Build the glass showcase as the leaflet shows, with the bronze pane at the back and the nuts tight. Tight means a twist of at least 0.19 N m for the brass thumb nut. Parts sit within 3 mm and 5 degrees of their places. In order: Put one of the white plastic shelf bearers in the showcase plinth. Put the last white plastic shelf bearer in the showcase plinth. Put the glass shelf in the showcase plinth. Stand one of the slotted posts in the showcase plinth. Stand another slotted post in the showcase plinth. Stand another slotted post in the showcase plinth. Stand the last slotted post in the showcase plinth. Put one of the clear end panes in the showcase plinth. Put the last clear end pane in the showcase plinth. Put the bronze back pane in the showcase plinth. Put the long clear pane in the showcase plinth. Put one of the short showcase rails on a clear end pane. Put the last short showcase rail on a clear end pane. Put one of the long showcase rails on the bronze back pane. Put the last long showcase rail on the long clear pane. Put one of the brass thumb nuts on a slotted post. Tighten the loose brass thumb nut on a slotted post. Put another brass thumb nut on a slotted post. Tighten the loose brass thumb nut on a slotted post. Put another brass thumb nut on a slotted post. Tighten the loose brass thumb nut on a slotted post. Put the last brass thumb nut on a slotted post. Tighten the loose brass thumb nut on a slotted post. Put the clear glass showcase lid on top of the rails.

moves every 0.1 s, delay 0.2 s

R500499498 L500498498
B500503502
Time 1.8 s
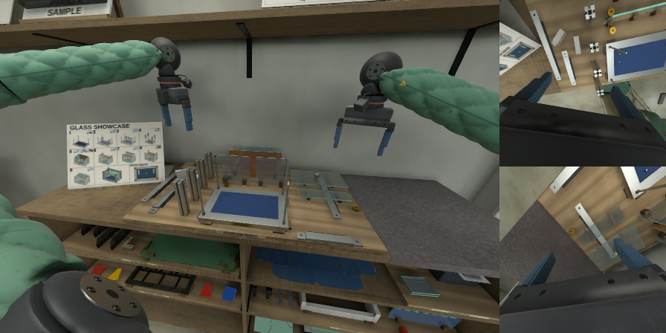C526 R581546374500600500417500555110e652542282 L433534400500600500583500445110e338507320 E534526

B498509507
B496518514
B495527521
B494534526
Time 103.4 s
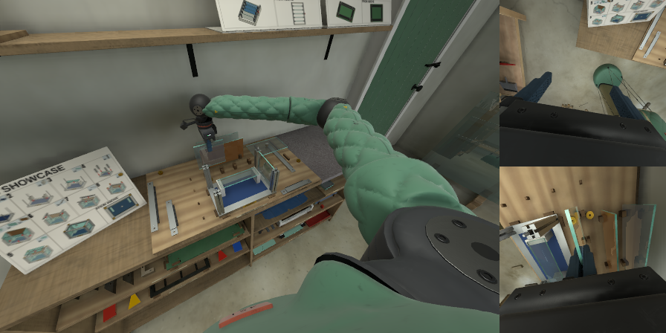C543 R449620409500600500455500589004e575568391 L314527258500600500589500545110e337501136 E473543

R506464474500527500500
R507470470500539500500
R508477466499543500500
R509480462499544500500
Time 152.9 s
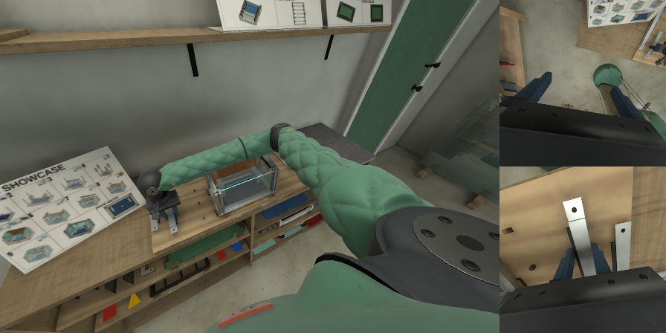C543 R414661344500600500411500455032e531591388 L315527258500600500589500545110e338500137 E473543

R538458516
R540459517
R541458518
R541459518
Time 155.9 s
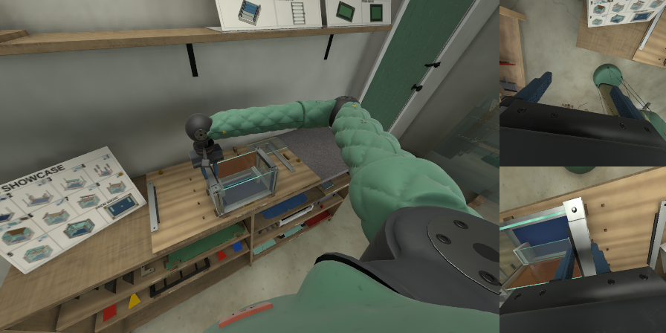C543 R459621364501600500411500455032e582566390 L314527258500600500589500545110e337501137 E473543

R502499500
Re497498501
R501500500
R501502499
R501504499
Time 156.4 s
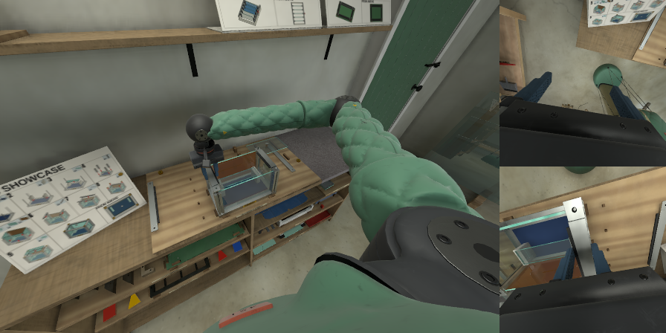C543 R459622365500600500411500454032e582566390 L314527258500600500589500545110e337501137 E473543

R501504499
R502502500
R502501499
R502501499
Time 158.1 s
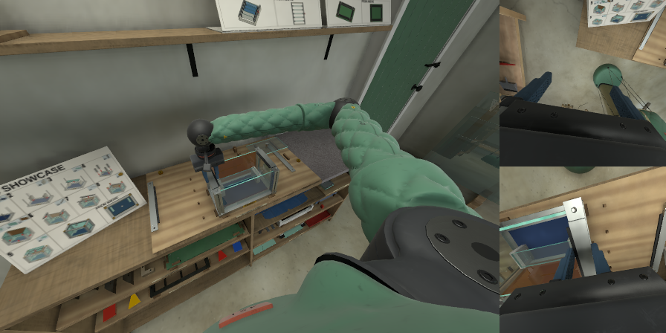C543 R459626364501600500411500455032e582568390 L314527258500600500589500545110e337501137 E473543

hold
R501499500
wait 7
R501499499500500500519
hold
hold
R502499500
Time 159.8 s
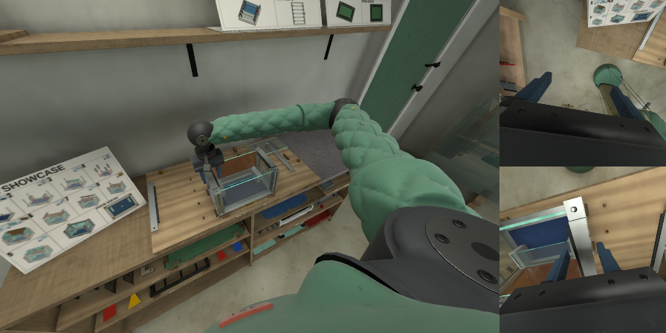C543 R459626365501600500411501455051e582568390 L314527258500600500589500545110e337501137 E473543

R501493499
R499486499500499500497
R489479497
R476476495
R462490492
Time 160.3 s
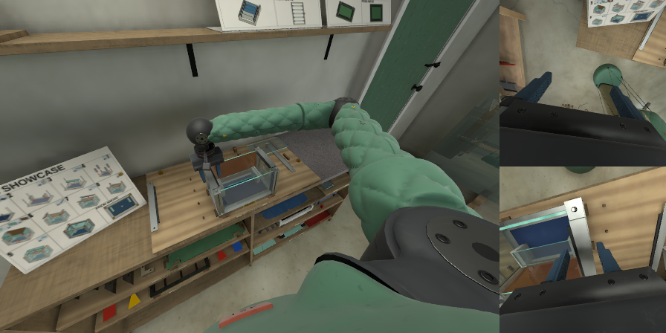C543 R458624364501600500411501454051e582567390 L314527258500600500589500545110e337501137 E473543

R451507490
R447517489
R447518490500501501500
R448518490e441512498
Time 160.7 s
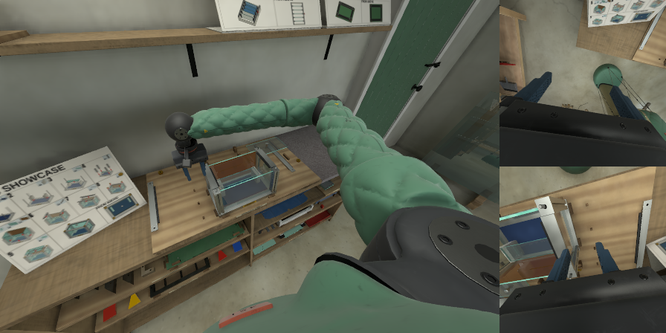C543 R442620362501600500411501454048e564566394 L314527258500600500589500545110e337501137 E473543

R449518489e443510496
R449518489
R448519489
R447521490501500501500
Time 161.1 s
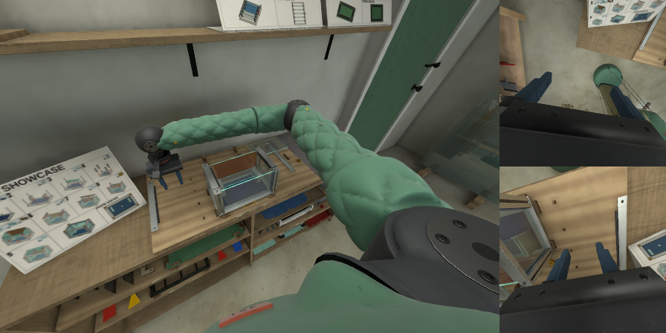C543 R419629357501600499411501455048e540571393 L315527258500600500589500545110e338501136 E473543

R451524491
R465531493
R479536495
R491528499
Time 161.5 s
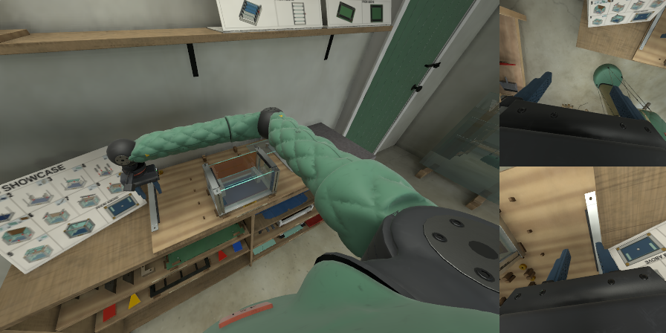C543 R396638353501600500411501455048e517576388 L315527258500600500589500545110e338500137 E473543

R499517500
R502508500
hold
hold
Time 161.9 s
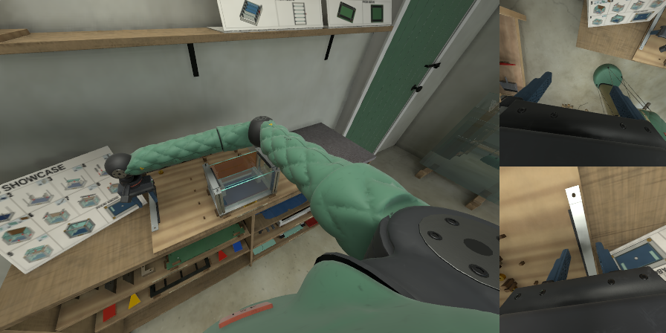C543 R390651352501600500411501455048e512583385 L315527258500600500589500546110e338500137 E473543

hold
hold
hold
R501497499
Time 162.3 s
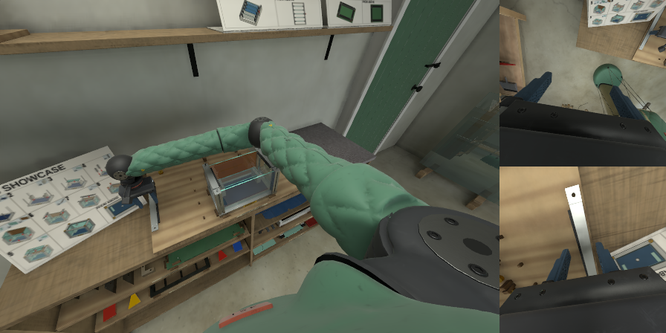C543 R390652352500600500411500455048e511583385 L315527258500600500589500545110e338500137 E473543

hold
hold
hold
R502493500
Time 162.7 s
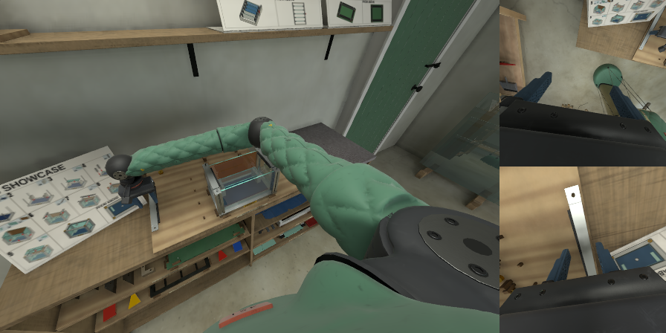C543 R390652351500600500411500455048e511583385 L315527258500600500589500545110e338500137 E473543

R502485500
R501475500
R501469499
R502472499
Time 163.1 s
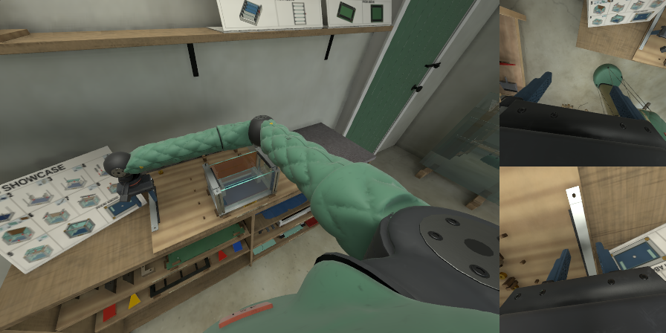C543 R390647352500600500411500454048e512582385 L315527258500600500589500545110e338500137 E473543

R503482499
R502490500
hold
hold
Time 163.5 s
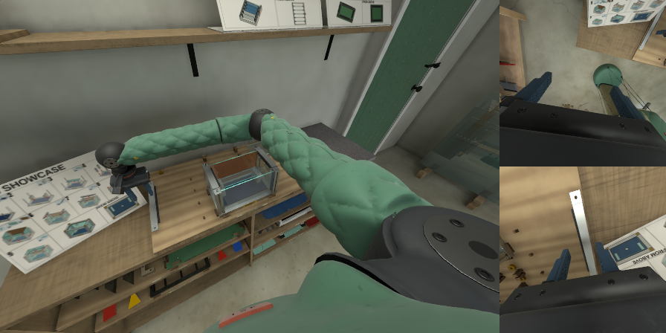C543 R390638351500600500411500455048e512576387 L315527258500600500589500545110e338500137 E473543

R502499499
hold
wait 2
R502499499
hold
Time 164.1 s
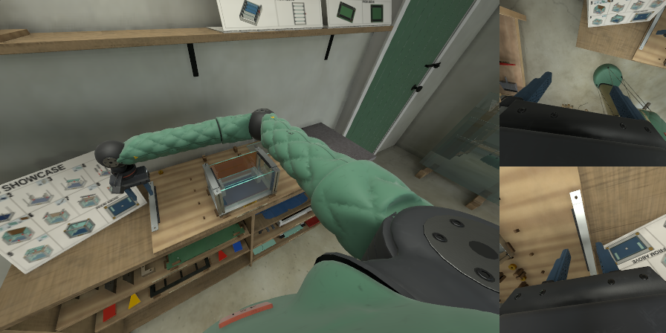C543 R390638351500600500411500455048e512576387 L315527258500600500589500545110e338500137 E473543

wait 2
R501504499
R501512499
R501523500
R501532500
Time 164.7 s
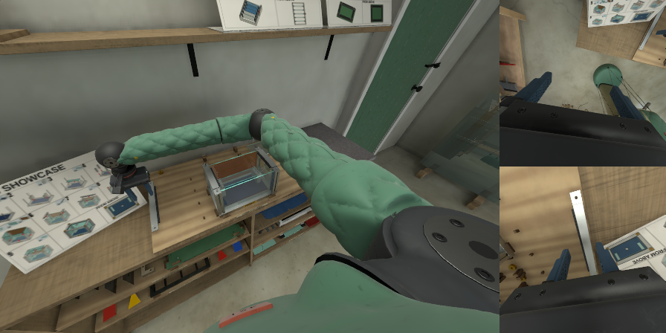C543 R390639351500600500411500455048e512576387 L315527258500600500589500545110e338500137 E473543

R501537500
R502538500
R501532499
R501525499
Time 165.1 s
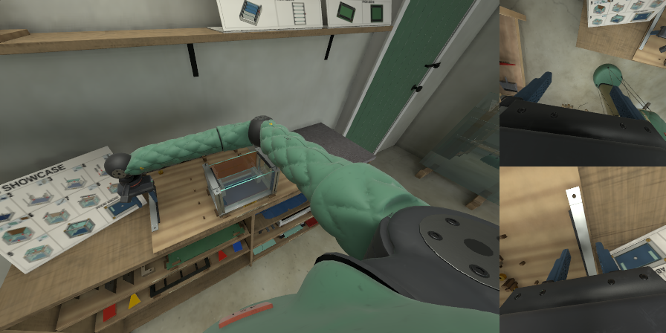C543 R390652351501600500411501455048e511583385 L315527258500600500589500545110e338500137 E473543

R501518499
R501511499
R502505499
R502501500
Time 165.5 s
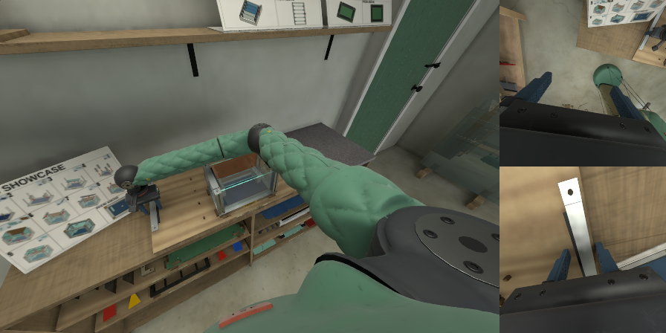C543 R390665351500600500411500455048e511589383 L315527258500600500589500545110e338500137 E473543

hold
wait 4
R500498500
hold
hold
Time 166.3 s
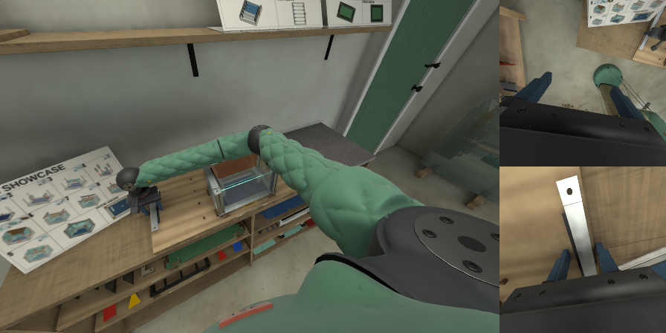C543 R390666351500600500411500455048e511590383 L315527258500600500589500545110e338500137 E473543

hold
R502499499500500500460
R502499499500500500460
R502498500500500501460
R501498500500500501462
hold
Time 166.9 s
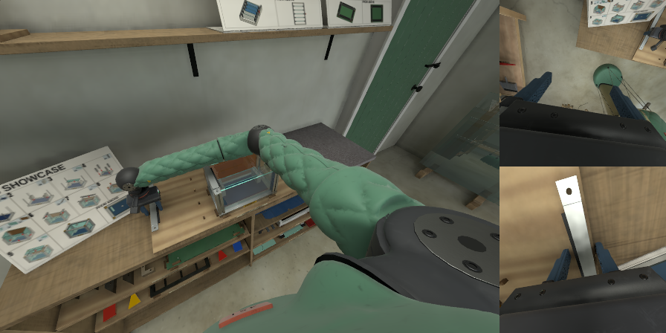C543 R390666351500600500411500455038e511590383 L315527258500600500589500545110e338500137 E473543

hold
hold
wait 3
R502491499
R502481499
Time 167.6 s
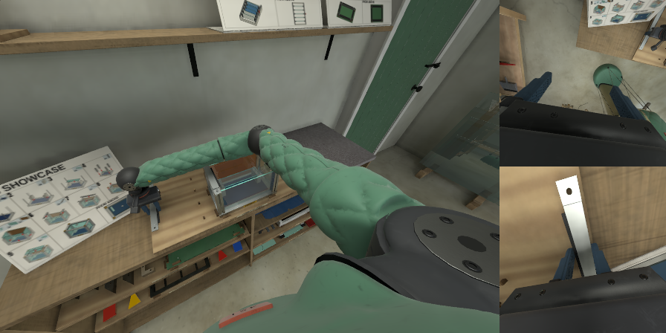C543 R390666351500600500411500454032e511590383 L315527258500600500589500545110e338500137 E473543

R501465500
R501452500
R501442500
R504441500500501499500e496476504
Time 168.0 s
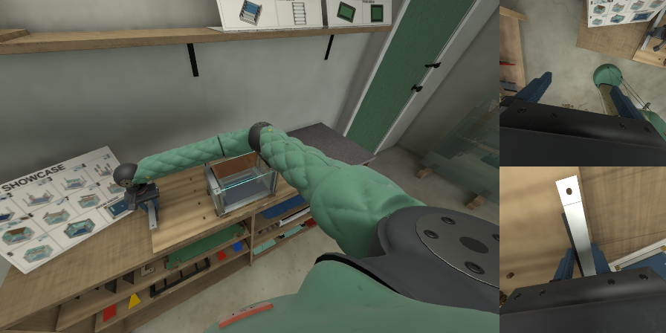C543 R390659351500600500411500455032e512586384 L315527258500600500589500545110e338500136 E473543

R512444505500505499500
R522450511500511500500
R536465519500519500500
R547479525500526500500
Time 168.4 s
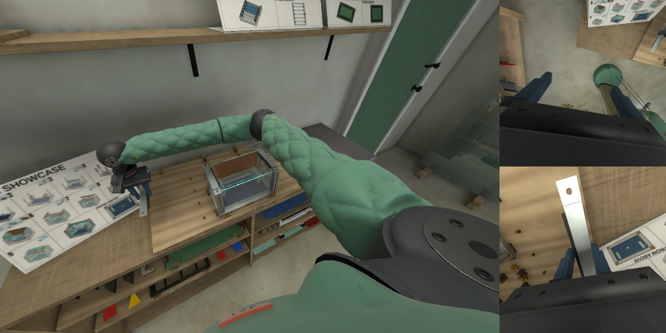C543 R392635352500600500410500457032e514575388 L315528258500600500589500545110e338501137 E473543

R553486527500530500500
R552489526500529500500
R551490526500529500500
R552489527500529500500
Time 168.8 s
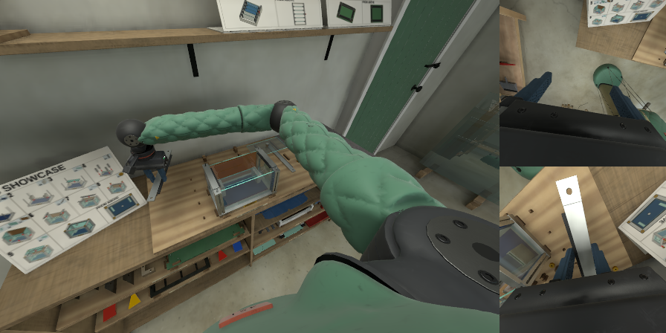C543 R410624362500600500400500493032e533570392 L315527258500600500589500545110e338500136 E473543

R552489527500529500500
R552489527500529500500
R552489527500528500500
R552489527500528499500
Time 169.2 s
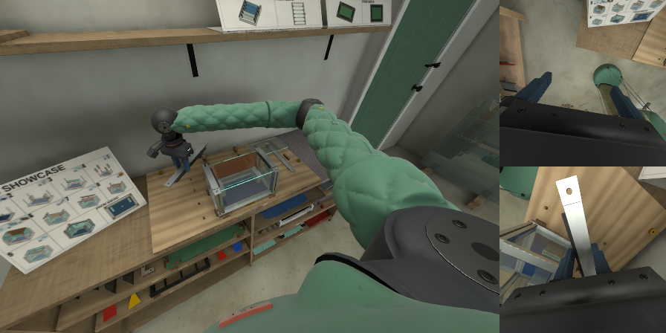C543 R432619374499600500407499536032e557569394 L315527258500600500589500545110e337501136 E473543

R552489527500529499500
R551490527500529500500
R543500523500524500500e538499490
R532511516500517499500e526503492
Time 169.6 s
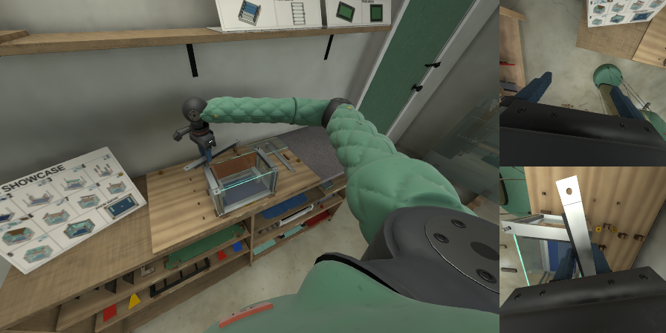C543 R454615386500600500431500573032e580568391 L314527258500600500589500545110e337501136 E473543

R519516509500510499500e511504496
R506516503e502508499
R501509500501500500500e495505501
Re496502501
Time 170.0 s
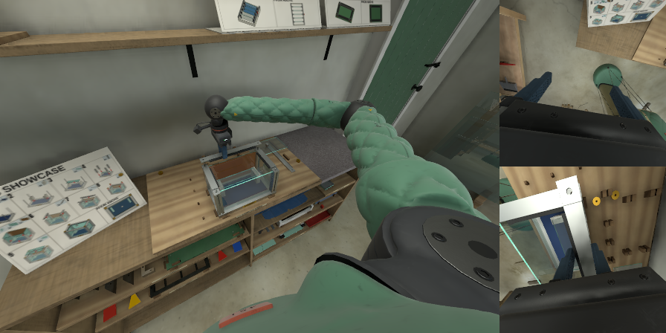C543 R468619394500600499454500589032e594568387 L314527258500600500589500545110e336501136 E473543

hold
hold
hold
hold
